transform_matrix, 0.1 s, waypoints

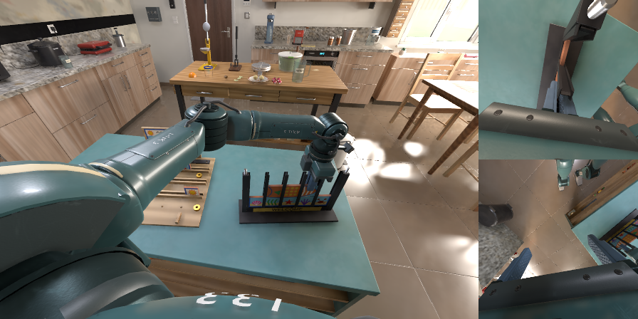R 320 -240 418, 0 0 -100, 0 100 0, 110. L 560 91 135, 0 0 -100, -81 -58 0, 7. Base. Head 34 40. Camera 99 48 584, 63 43 -64, 56 -83 0
right matrix: -1.000 0.000 0.000 0.320 0.000 1.000 0.000 -0.240 0.000 0.000 -1.000 0.418; gripper: 0.110
left matrix: 0.583 -0.812 0.000 0.560 -0.812 -0.583 0.002 0.091 -0.002 -0.001 -1.000 0.135; gripper: 0.007
base: 0.000 0.000 0.000
head: 0.599 0.700

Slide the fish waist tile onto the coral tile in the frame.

right matrix: -1.000 0.000 0.000 0.319 0.000 1.000 0.000 -0.239 0.000 0.000 -1.000 0.418
left matrix: 0.578 -0.816 -0.004 0.561 -0.816 -0.578 0.003 0.091 -0.005 0.001 -1.000 0.136; gripper: 0.027
head: 0.598 0.700
